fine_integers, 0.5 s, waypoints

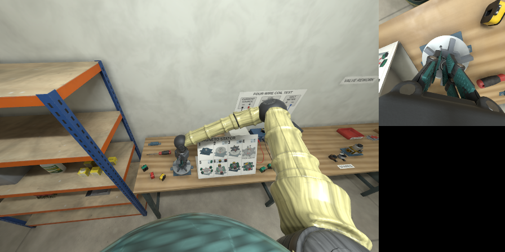R 624 -72 88, 0 0 -100, 68 73 0, 15. Base. Camera 132 -18 881, 73 -15 -66, -21 -98 0
62407,-7164,8785,-11563,-29195,-38,1480,0,0,0

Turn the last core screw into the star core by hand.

62633,-6073,8779,4530,-31067,28,1480,-1,0,3
